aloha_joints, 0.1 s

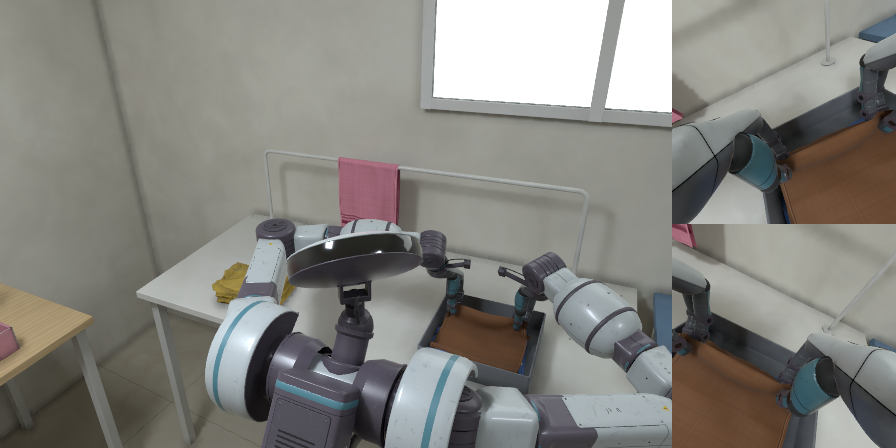R joints 108 60 -67 113 68 -77 55, 742 -238 876, -16 16 -98, 99 0 -16, 0, tips 21 49 153, 30 66 155, 6 62 154. L joints 127 31 -91 107 65 -77 84, 742 -51 875, -16 -16 -97, -99 -1 17, 0, tips 21 -50 152, 29 -68 155, 6 -65 154. Torso joints 293. Base. Camera -554 -367 1816, 79 43 -44, 46 -89 -4
[2.213, 0.536, -1.582, 1.873, 1.140, -1.338, 1.462, 0.00, 0.021, -0.050, 0.152, 0.029, -0.068, 0.155, 0.006, -0.065, 0.154, 1.877, 1.040, -1.163, 1.966, 1.178, -1.342, 0.956, 0.00, 0.021, 0.049, 0.153, 0.030, 0.066, 0.155, 0.006, 0.062, 0.154, 0.293, 0.000, 0.000, 0.000]

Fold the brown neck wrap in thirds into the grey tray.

[2.199, 0.530, -1.585, 1.848, 1.126, -1.323, 1.448, 0.00, 0.023, -0.059, 0.150, 0.029, -0.061, 0.152, 0.006, -0.064, 0.153, 1.867, 1.025, -1.166, 1.939, 1.165, -1.329, 0.945, 0.00, 0.023, 0.058, 0.150, 0.030, 0.058, 0.152, 0.006, 0.059, 0.152, 0.293, 0.000, 0.000, 0.000]
